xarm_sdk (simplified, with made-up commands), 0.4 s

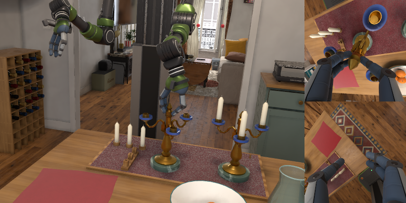R 539 -319 417, 34 -7 -94, -64 -75 -17, 51, tips 0 -35 145, 12 33 146, -12 33 146. L 669 213 251, -9 -19 -98, 40 89 -21, 18, tips 0 19 144, 12 -16 146, -12 -16 146. Base. Camera 1792 324 632, -94 -15 -30, -18 98 6
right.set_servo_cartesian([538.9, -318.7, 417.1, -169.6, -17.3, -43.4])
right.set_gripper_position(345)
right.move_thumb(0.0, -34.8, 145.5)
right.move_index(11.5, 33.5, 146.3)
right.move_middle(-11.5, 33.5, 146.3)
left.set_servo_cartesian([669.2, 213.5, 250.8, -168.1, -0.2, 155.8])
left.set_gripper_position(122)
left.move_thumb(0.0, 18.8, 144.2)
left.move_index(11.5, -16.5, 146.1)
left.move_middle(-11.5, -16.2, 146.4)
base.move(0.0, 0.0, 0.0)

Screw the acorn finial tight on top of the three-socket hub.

right.set_gripper_position(344)
right.move_thumb(0.0, -34.6, 145.0)
right.move_index(11.5, 32.9, 146.4)
right.move_middle(-11.5, 32.9, 146.4)
left.set_servo_cartesian([671.1, 212.5, 250.7, -168.6, 0.2, 105.9])
left.set_gripper_position(24)
left.move_thumb(0.0, 4.9, 138.9)
left.move_index(11.5, -5.2, 142.1)
left.move_middle(-11.5, -5.5, 142.2)
base.move(0.2, 0.0, 0.0)
